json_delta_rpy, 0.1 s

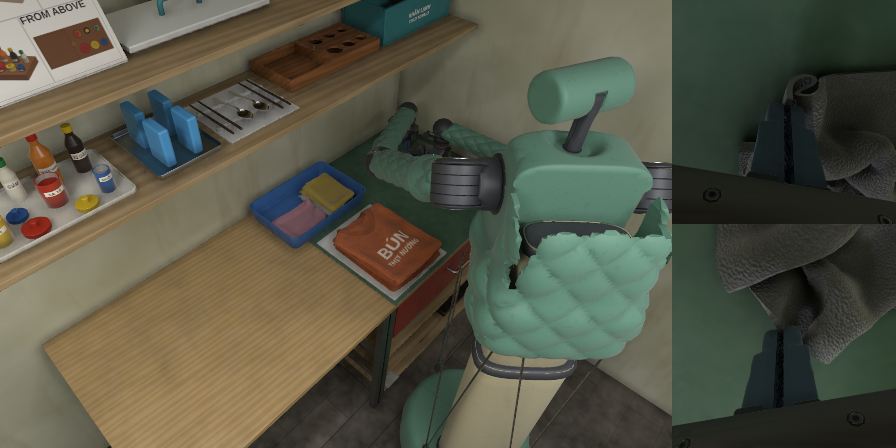R 885 126 52, 5 -5 -100, 83 -56 7, 3. L 1008 264 52, 5 -6 -100, 67 -74 8, 3. Base. Camera -896 519 1440, 71 3 -71, 4 -100 0

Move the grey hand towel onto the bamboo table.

{"right": {"position": {"x": -1.0, "y": -0.4, "z": 2.7}, "rotation": {"roll": 0.0, "pitch": 0.0, "yaw": -0.2}, "grip": 0.00}, "left": {"position": {"x": -0.7, "y": 0.4, "z": 2.8}, "grip": 0.00}}
